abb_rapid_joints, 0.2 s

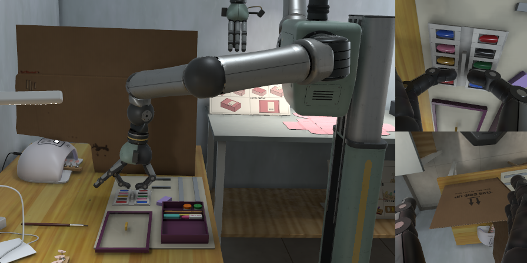R joints 9 135 43 138 -72 65 75, 279 -251 433, 0 0 -100, 0 100 0, 126, tips 0 -75 145, 23 74 147, 0 74 147, -23 74 147. L joints 84 31 -99 85 -75 -9 149, 589 175 38, 11 1 -99, -99 -9 -11, 13, tips 0 17 129, 23 -98 133, 0 -13 130, -23 -102 129. Torso joints 681. Base. Camera 385 1426 565, 1 -96 -27, -100 -2 3
T_ROB_R: MoveAbsJ [9.4,134.9,42.9,138.5,-72.3,65.1,75.0], vmax, fine, tool0;
T_ROB_R: g_MoveTo 126.1;
T_ROB_R: Set_thumb [0.0,-75.3,145.1];
T_ROB_R: Set_index [23.0,73.6,146.7];
T_ROB_R: Set_middle [0.0,73.6,146.7];
T_ROB_R: Set_ring [-23.0,73.6,146.7];
T_ROB_L: MoveAbsJ [84.0,31.0,-98.5,85.4,-74.7,-9.5,148.8], vmax, fine, tool0;
T_ROB_L: g_MoveTo 12.5;
T_ROB_L: Set_thumb [0.0,17.1,128.7];
T_ROB_L: Set_index [23.0,-97.8,133.4];
T_ROB_L: Set_middle [0.0,-13.1,130.2];
T_ROB_L: Set_ring [-23.0,-102.0,129.5];
Set_torso [680.9];
Set_base [0.0,0.0,0.0];

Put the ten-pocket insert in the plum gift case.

T_ROB_L: MoveAbsJ [84.0,31.0,-98.5,85.3,-74.7,-9.4,148.8], vmax, fine, tool0;
T_ROB_L: g_MoveTo 12.1;
T_ROB_L: Set_thumb [0.0,17.4,128.5];
T_ROB_L: Set_index [23.0,-102.0,129.3];
T_ROB_L: Set_middle [0.0,-13.4,130.9];
T_ROB_L: Set_ring [-23.0,-102.5,129.9];
Set_base [-0.1,0.1,0.0];
